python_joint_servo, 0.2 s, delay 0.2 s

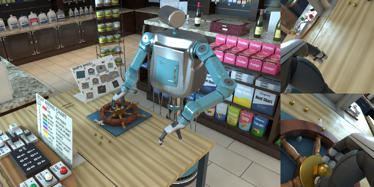R joints 24 20 -44 108 -6 -96 66, 453 -158 72, 0 -1 -100, 91 -42 1, 30, tips 14 24 124, 22 70 125, 3 68 125. L joints 48 57 -50 76 82 -51 -25, 539 381 120, 0 0 -100, -86 52 0, 96, tips 15 11 123, 21 -104 125, 4 -104 125. Torso joints 426. Base. Camera 1408 1042 991, -62 -63 -47, -71 71 -3
right.servo_j([0.424, 0.345, -0.760, 1.884, -0.099, -1.669, 1.155])
right.gripper.move(0.030)
right.move_thumb(0.014, 0.024, 0.124)
right.move_index(0.022, 0.070, 0.125)
right.move_middle(0.003, 0.068, 0.125)
left.servo_j([0.837, 0.990, -0.868, 1.334, 1.439, -0.882, -0.433])
left.gripper.move(0.096)
left.move_thumb(0.015, 0.011, 0.123)
left.move_index(0.021, -0.104, 0.125)
left.move_middle(0.004, -0.104, 0.125)
torso.move(0.426)
base.move(0.000, 0.000, 0.000)

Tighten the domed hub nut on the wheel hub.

right.servo_j([0.502, 0.676, -0.816, 1.908, 0.523, -1.102, 0.439])
right.gripper.move(0.042)
right.move_thumb(0.015, 0.017, 0.124)
right.move_index(0.022, 0.076, 0.125)
right.move_middle(0.004, 0.075, 0.125)
left.servo_j([0.837, 0.989, -0.868, 1.331, 1.439, -0.881, -0.435])
left.move_middle(0.004, -0.105, 0.125)
